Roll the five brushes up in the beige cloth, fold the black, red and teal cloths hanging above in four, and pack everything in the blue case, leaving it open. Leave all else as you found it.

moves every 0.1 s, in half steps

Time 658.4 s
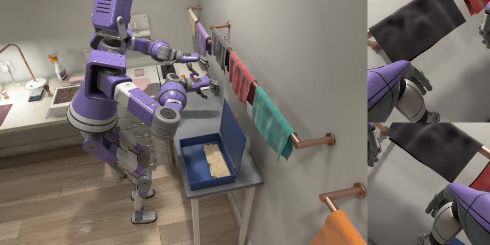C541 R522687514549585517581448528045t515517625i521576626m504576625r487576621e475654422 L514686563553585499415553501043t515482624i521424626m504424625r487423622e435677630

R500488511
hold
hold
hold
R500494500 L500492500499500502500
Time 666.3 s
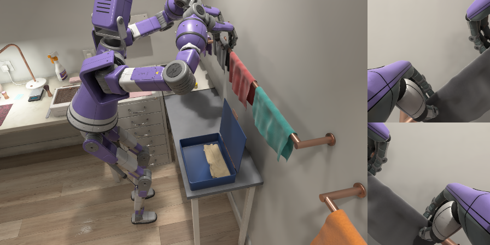C541 R541632523527596509591472530017t515528625i522561627m504558626r487556623e490622443 L534631565528596500404528500017t515473625i521440626m504442627r487446623e465635619

hold
hold
hold
hold
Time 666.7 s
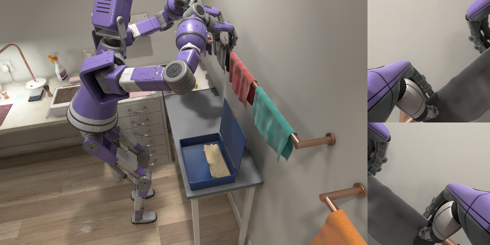C541 R541632523527596509591472530017t515528625i522561627m504558626r487556623e490622443 L534631565528596500404528500017t515473625i521440626m504443627r487446623e465635619

hold
hold
L498504499
hold
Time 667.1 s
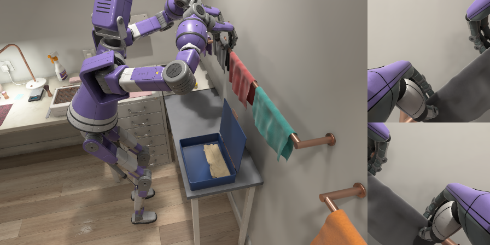C541 R541632523527596509591472530017t515528625i522561627m504558626r487557623e490622443 L534631565528596500404528500017t515473625i521440626m504443627r487446623e465635619

hold
hold
hold
hold
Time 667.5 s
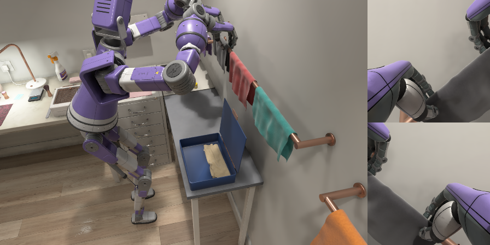C541 R541632523526596509591472531017t515528625i522561627m504559626r487557623e490622443 L534631565528596500404528500017t515473625i521440626m504443627r487446623e465635619

hold
hold
hold
hold
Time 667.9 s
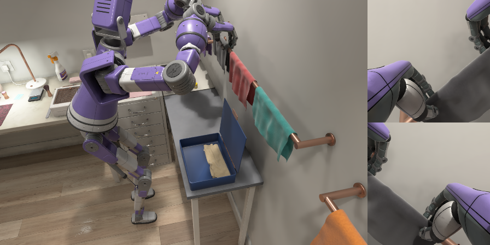C541 R541632523526596509591472531017t515528625i522561627m504559626r487557623e490622443 L534631565528596500404528500017t515473625i521440626m504443627r487446623e465635619

Ri499493498
hold
hold
hold
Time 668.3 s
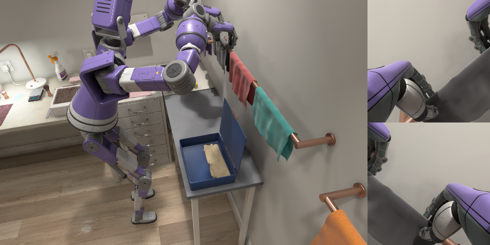C541 R541632523526596509591472531017t515528625i521561626m504559626r487557623e490622443 L534631565528596500404528500017t515473625i521440626m504443627r487446623e465635619

hold
hold
hold
hold
